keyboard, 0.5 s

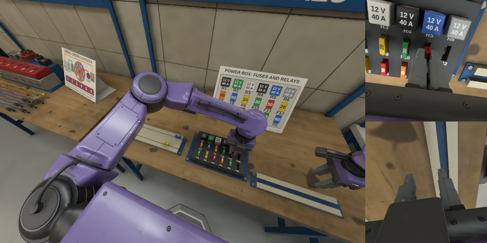R 508 508 139, 0 100 0, -34 0 -94, 38. L 228 540 268, 0 100 0, 94 0 -34, 8. Base. Head 22 51. Camera 623, 0 78 63, 100 0 0

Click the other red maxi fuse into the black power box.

L> d1 f18 s1 x8
